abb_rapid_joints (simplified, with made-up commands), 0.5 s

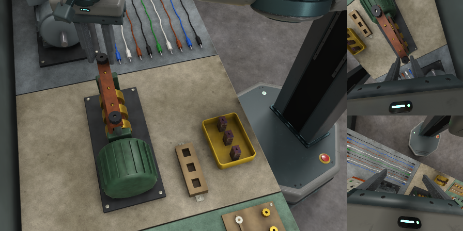R joints 125 64 -80 138 -48 104 -99, 322 -301 399, 0 0 -100, 0 100 0, 128. L joints 103 -8 -110 58 -67 79 116, 670 -135 191, 0 0 -100, 81 -59 0, 35. Torso joints 730. Camera 809 380 763, -29 -45 -85, -85 52 2
T_ROB_R: MoveAbsJ [125.4,64.2,-80.3,138.0,-47.7,104.3,-99.1], v10, fine, tool0;
T_ROB_R: g_MoveTo 128.0;
T_ROB_L: MoveAbsJ [102.6,-8.3,-110.0,57.9,-67.4,78.7,115.8], v10, fine, tool0;
T_ROB_L: g_MoveTo 34.7;
Set_torso [729.6];

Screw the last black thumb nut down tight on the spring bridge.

T_ROB_R: MoveAbsJ [125.4,64.1,-80.3,138.0,-47.7,104.3,-99.1], v10, fine, tool0;
T_ROB_L: MoveAbsJ [102.5,-8.3,-109.8,57.8,-67.6,78.9,114.3], v10, fine, tool0;
T_ROB_L: g_MoveTo 0.0;
